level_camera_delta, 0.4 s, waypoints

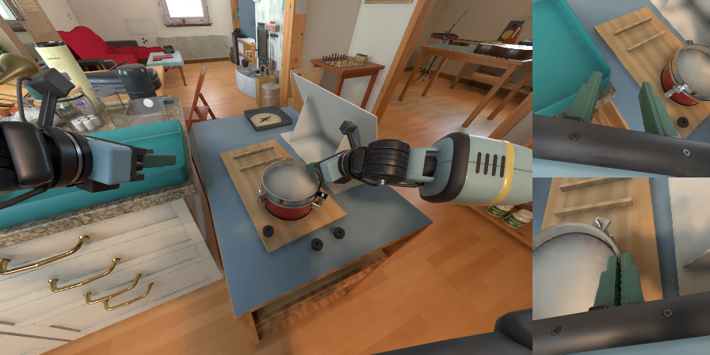R 138 345 407, -44 61 66, 84 2 55, 3. L -206 207 272, 26 58 77, 95 0 -32, 43. Base. Head -8 44. Camera 456, 0 69 72, 100 0 0

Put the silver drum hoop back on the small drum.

R500507499500500501497 L500500500500500500500 B500500500
